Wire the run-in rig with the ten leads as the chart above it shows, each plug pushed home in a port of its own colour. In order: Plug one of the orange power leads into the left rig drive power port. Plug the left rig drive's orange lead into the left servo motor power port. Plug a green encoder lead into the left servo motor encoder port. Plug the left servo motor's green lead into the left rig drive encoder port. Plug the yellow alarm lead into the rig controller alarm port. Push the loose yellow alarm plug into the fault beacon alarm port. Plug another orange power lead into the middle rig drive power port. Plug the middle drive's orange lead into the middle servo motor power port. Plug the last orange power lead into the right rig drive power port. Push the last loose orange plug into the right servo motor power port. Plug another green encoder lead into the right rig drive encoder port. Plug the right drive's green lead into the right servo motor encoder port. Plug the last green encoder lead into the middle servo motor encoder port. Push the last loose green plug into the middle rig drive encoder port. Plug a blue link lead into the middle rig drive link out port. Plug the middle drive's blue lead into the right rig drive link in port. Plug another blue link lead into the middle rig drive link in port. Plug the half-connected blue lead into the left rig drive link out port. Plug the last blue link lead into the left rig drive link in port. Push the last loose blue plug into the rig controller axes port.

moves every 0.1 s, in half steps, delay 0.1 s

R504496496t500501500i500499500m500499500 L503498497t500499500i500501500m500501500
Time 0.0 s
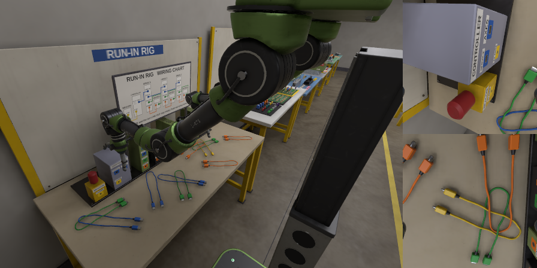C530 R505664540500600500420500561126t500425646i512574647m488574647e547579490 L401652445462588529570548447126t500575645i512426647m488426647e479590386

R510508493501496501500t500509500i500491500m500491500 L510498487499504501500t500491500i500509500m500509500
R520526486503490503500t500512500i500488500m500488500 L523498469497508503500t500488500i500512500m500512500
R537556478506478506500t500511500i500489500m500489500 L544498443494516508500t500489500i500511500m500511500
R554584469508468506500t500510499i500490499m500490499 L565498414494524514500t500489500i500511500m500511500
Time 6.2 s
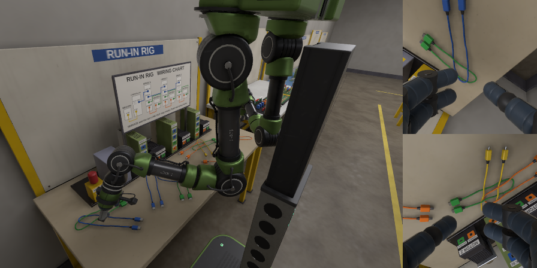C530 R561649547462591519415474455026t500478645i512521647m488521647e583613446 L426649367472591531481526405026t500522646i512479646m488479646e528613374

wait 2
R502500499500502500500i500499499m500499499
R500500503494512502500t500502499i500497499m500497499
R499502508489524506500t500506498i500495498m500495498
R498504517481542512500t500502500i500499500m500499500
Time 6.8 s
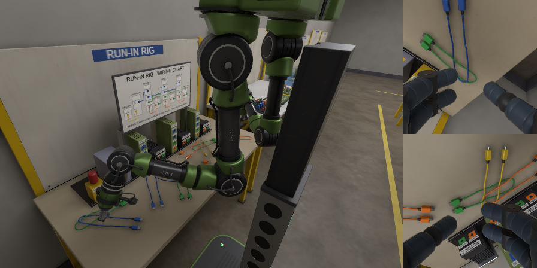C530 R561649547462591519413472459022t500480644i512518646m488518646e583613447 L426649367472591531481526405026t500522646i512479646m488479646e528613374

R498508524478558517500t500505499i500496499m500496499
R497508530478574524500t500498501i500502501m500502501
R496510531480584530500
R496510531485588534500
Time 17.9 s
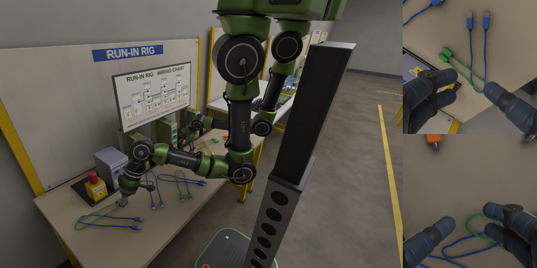C530 R488682510493599489584500446028t500477645i512521647m488521647e589614483 L441649388472591530481526405026t500522646i512479646m488479646e544613394

B500446501
B500457501
B500469501
B500484500
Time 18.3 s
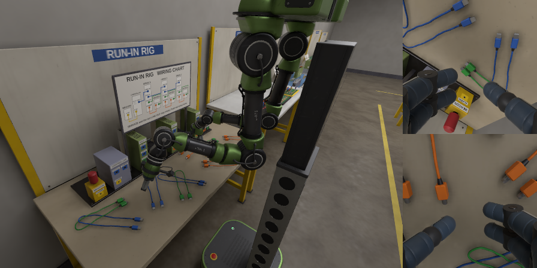C530 R499682525493599489584500446028t500477645i512521647m488521647e600614498 L453649403471591530481525405026t500522646i512479646m488479646e555613409

hold
hold
hold
hold
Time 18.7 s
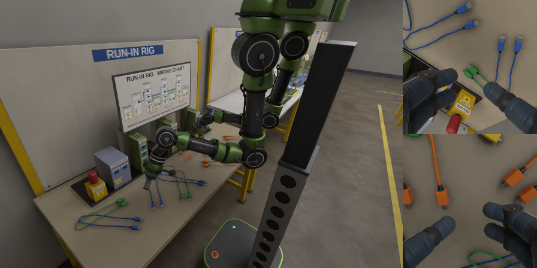C530 R499681524494599490584500446028t500477645i512521647m488521647e600614499 L452650402472591531481526405026t500522646i512479646m488479646e556613410

hold
hold
hold
hold
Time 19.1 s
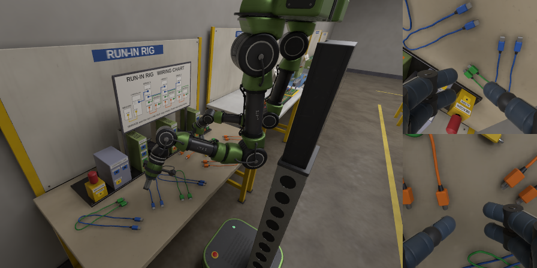C530 R500682525493599489584500446028t500477645i512521647m488521647e601614499 L453649403472591530481526405026t500522646i512479646m488479646e556613410

hold
R491510504
R481522514
R466538525
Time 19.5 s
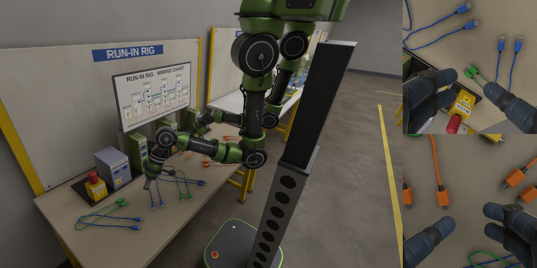C530 R498683526493599490584500446028t500477645i512521647m488521647e599614499 L453649403472591531481526405026t500522646i512479646m488479646e556613410

R457548532
R457546532
R463538527501502502500
R478524517
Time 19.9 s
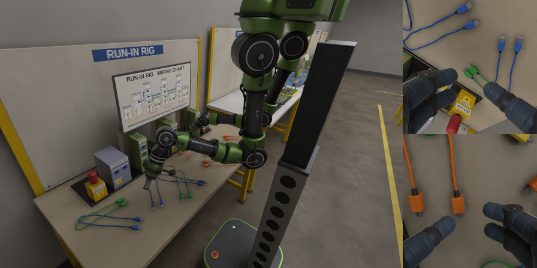C530 R492690531494599489584499446028t500477645i512521647m488521647e590613502 L453649403472591530481526405026t500522646i512479646m488479646e556613410

hold
hold
hold
hold
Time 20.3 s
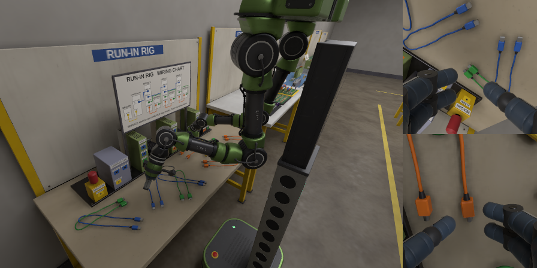C530 R490692531493599490584500445028t500477645i512521647m488521647e588613503 L453649403472591531481526405026t500522646i512479646m488479646e556613410

hold
R498514497
R492528493500498500500
R489544488
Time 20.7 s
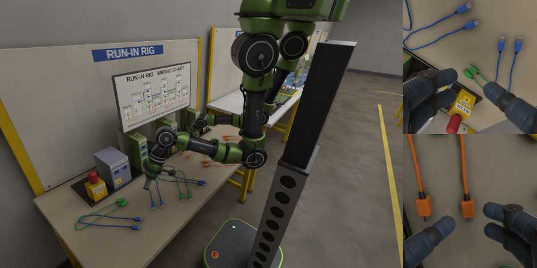C530 R490693531493599490584500445028t500477645i512521647m488521647e587612503 L453649403472591531481526405026t500522646i512479646m488479646e556613410

R487554490
R490554490500498500500
R492548493
R499540496
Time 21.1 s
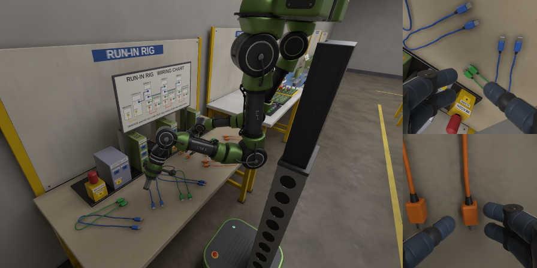C530 R488702530494599490584500446028t500477645i512521647m488521647e582611504 L453649403472591531481526405026t500522646i512479646m488479646e556613410

R500532497t500503500i500496500m500496500
R502524499t500504500i500495500m500495500
hold
Rt500504500i500495500m500495500
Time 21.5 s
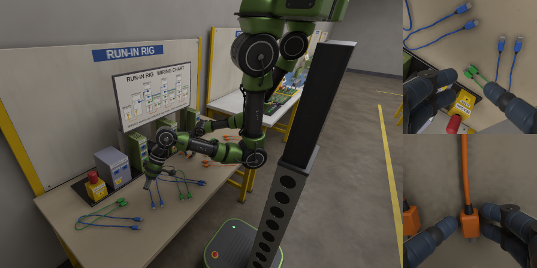C530 R487706529494599490584500446020t500480645i512517647m488517647e579610505 L453649403472591531481526405026t500522646i512479646m488479646e556613410

Rt500504500i500495500m500495500
Rt500504500i500495500m500495500
Rt500499500i500498500m500499500
Rt500506498i500496498m500495498
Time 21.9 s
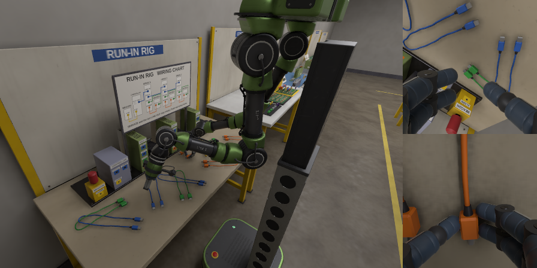C530 R487706529493599490584500446015t500482646i512514647m488515647e579610505 L453649403472591531481526405026t500522646i512479646m488479646e556613410

Rt500512495i500491496m500491496
Rt500517493i500488495m500487495
Rm500488495
Ri500488496m500487495
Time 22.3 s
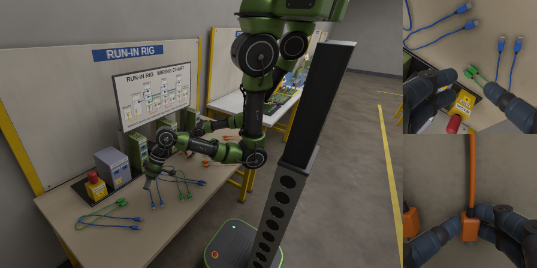C530 R487706529493599490584500446011t500485644i512512646m488514646e579610505 L453649403472591531481526405026t500522646i512479646m488479646e556613410

Rt500514494
hold
Ri500488495
hold
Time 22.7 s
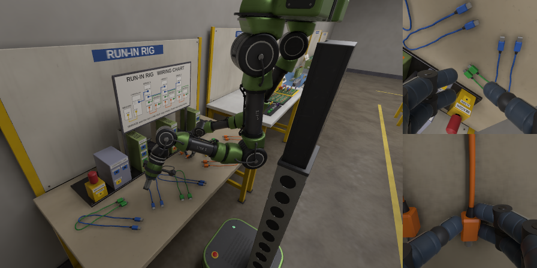C530 R487706529493599490584500446010t500485644i512512646m488513646e579610505 L453649403472591531481526405026t500522646i512479646m488479646e556613410

hold
hold
hold
hold
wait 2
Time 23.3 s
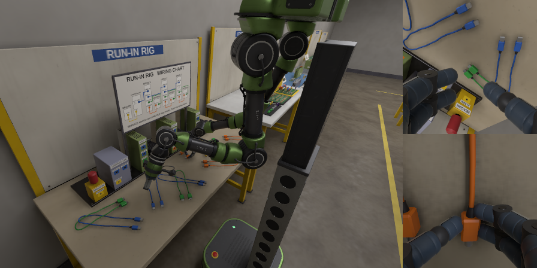C530 R487706529493599490584500446010t500485644i512512646m488512646e579610505 L453649403472591531481526405026t500522646i512479646m488479646e556613410

hold
hold
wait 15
R502480499
R503460500
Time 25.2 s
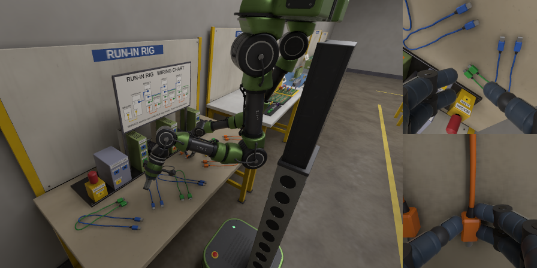C530 R487706529493599490584500446009t500486644i512512646m488511646e579610505 L453649403472591531481526405026t500522646i512479646m488479646e556613410

R505440504
R512428509498502501500
R523418518494516502500
R534408529487534502500
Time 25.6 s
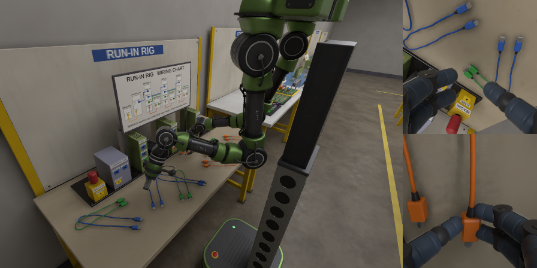C530 R488696531493599489584500445009t500486644i512512646m488511646e585612504 L453649403472591531481526405026t500522646i512479646m488479646e556613410

R548394541478554504500
R558380552471568504500
R566372558467574502500
R568366562465574503500
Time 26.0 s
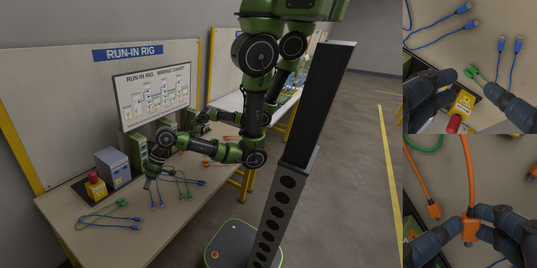C530 R496679537485597480562493422009t500486644i512512646m488511646e594614502 L453649403472591531481526405026t500522646i512479646m488479646e556613410

R571368562472556513500
R574370562482536526500
R579372563491520539500
R580372565496510545500
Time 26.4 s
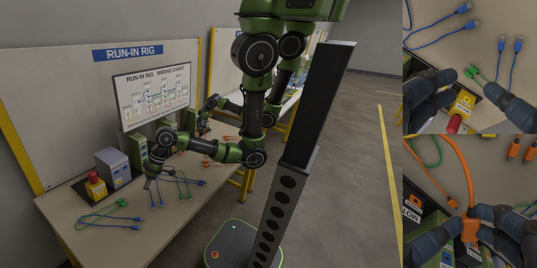C530 R506658547469591473542488410009t500486644i512512646m488511646e603614500 L453649403472591531481526405026t500522646i512479646m488479646e556613410

R580372565499508546500
R578370564499508546500
R574368562490516540500
R568366559479524533500
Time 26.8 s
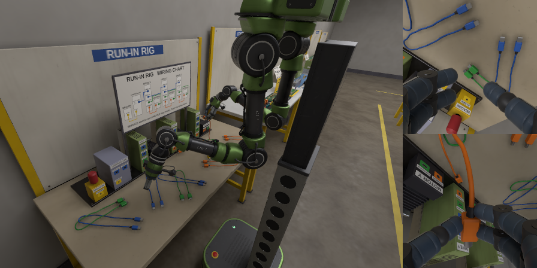C530 R518638557446580474539496408010t500486644i512512646m488512646e610614493 L453649403472591531481526405026t500522646i512479646m488479646e556613410

R564362552468534524500
R559358549458538517500
R555354544450542513500
R550352540446540511500
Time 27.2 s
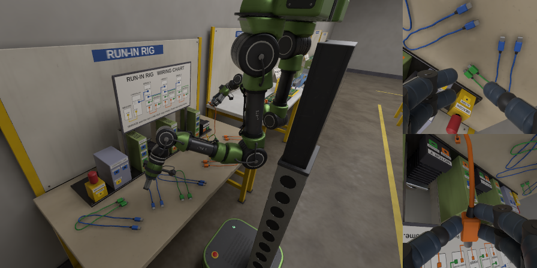C530 R527616565432567471522481404010t500486644i512512646m488513646e606615498 L453649403472591531481526405026t500522646i512479646m488479646e556613410

R542348533450532513500
R533346528458522517500
R523344518468512521500
R516344511476506525500
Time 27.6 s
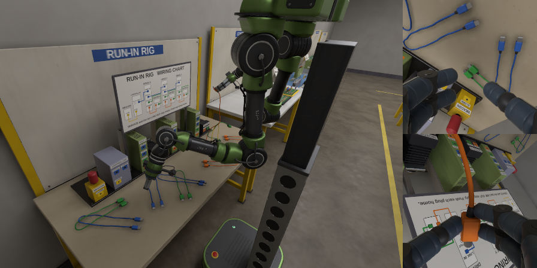C530 R532592570422553467511460409010t500486644i512512646m488513646e601613513 L453649403472591531481526405026t500522646i512479646m488479646e556613410

R511350504482502526500
R507360500485500526500
R503386498489498523500
R503412498493498518500
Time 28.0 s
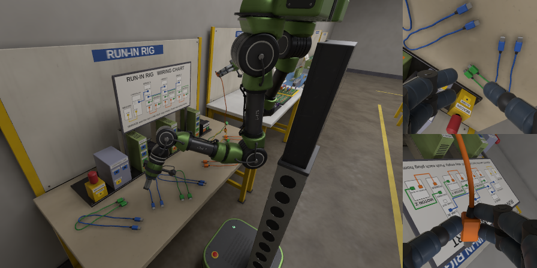C530 R533570571415539464516454413010t500486644i512512646m488513646e598609527 L453649403472591531481526405026t500522646i512479646m488479646e556613410

R502446499496498511500
R502470499
hold
hold
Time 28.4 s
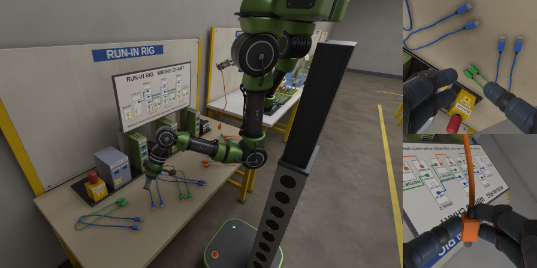C530 R533563571414535463518453414010t500486644i512512646m488513646e597608531 L453649403472591530481526405026t500522646i512479646m488479646e556613410

hold
hold
hold
hold
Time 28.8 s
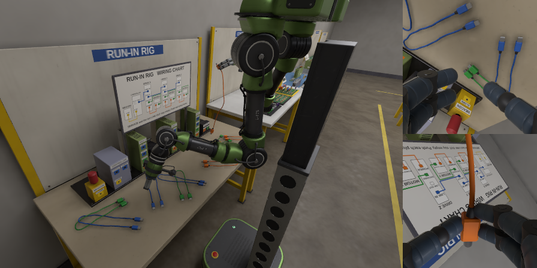C530 R533563571414535463519453414010t500486644i512512646m488513646e597608531 L453649403472591530481526405026t500522646i512479646m488479646e556613410

hold
hold
hold
hold
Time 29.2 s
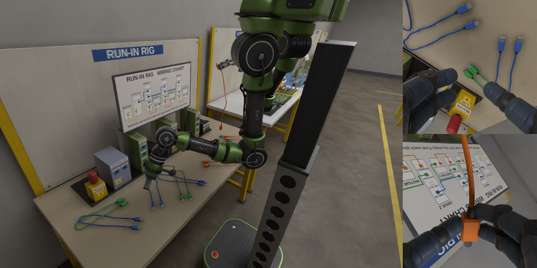C530 R533563571414535463519453414010t500486644i512512646m488513646e597608531 L453649403472591530481526405026t500522646i512479646m488479646e556613410

hold
hold
hold
hold
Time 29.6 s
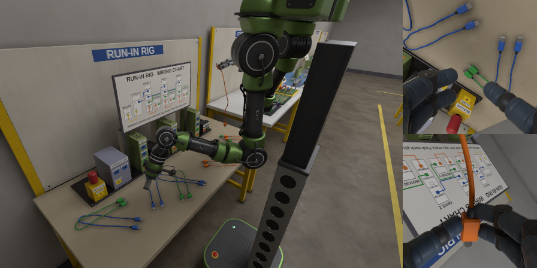C530 R533563571414535463519453414010t500486644i512512646m488513646e597608531 L453649403472591530481526405026t500522646i512479646m488479646e556613410

hold
hold
hold
hold
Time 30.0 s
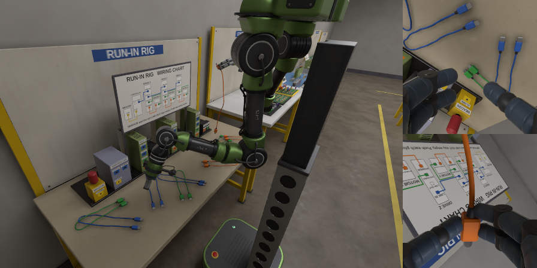C530 R533563571414535463519453414010t500486644i512512646m488513646e597608531 L453649403472591530481526405026t500522646i512479646m488479646e556613410

hold
hold
hold
hold
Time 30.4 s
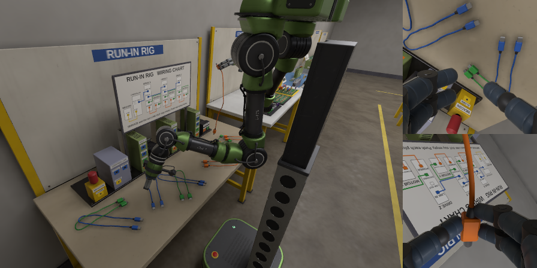C530 R533563571414535463519453414010t500486644i512512646m488513646e597608531 L453649403472591530481526405026t500522646i512479646m488479646e556613410

hold
hold
hold
hold
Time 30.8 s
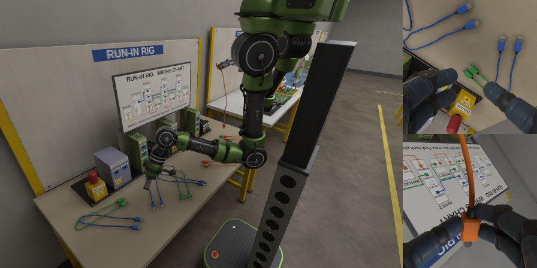C530 R533563571414535463519453414010t500486644i512512646m488513646e597608531 L453649403472591530481526405026t500522646i512479646m488479646e556613410

hold
hold
hold
hold
